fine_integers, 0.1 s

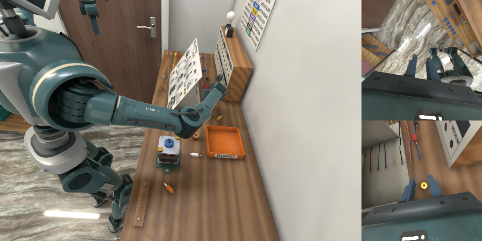R 678 -239 58, 50 45 -74, 67 -74 1, 34. L 360 299 324, 1 -1 -100, -27 -96 0, 23. Base. Camera -35 -644 687, 53 45 -72, 70 -71 7
67771,-23912,5765,-25334,-9774,-9848,3384,35973,29928,32425,31067,-4281,160,2347,0,0,0

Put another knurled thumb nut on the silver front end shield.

67748,-23946,4899,-25360,-9769,-9857,3385,35959,29938,32423,31067,-4281,161,2347,-5,1,0
